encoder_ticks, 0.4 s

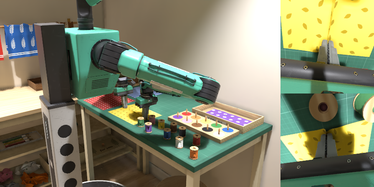R joints 66 38 -101 136 -122 79 6, 318 -91 814, -1 12 -99, -100 -8 0, 2. L joints 68 43 -105 140 -125 75 15, 304 114 814, 0 -16 -99, -100 -7 1, 2. Torso joints 631. Base. Camera -410 -1254 1395, 49 81 -31, 85 -52 -2
2802,2484,900,3592,658,2949,2111,2,2826,2540,849,3636,622,2898,2219,2,631,0,0,2048

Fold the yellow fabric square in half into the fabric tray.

2834,2488,934,3618,705,2974,2123,0,2864,2547,885,3660,687,2922,2218,0,631,0,0,2048
